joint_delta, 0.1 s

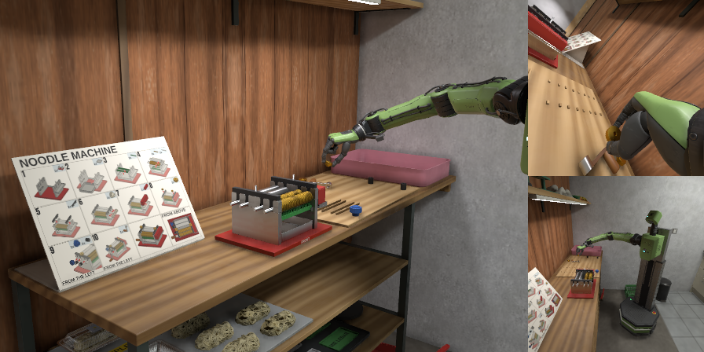R joints -29 88 46 42 80, 421 -723 110, 41 -11 -91, 91 10 40, 13, tips 15 27 124, 15 66 125, 7 45 63, -10 43 56. Torso joints 627. Base. Camera 912 1072 469, -14 -97 -22, -99 14 0

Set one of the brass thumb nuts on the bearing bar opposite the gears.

R661386598308398487t501514496i502487496m500500500r500500500 B500500500
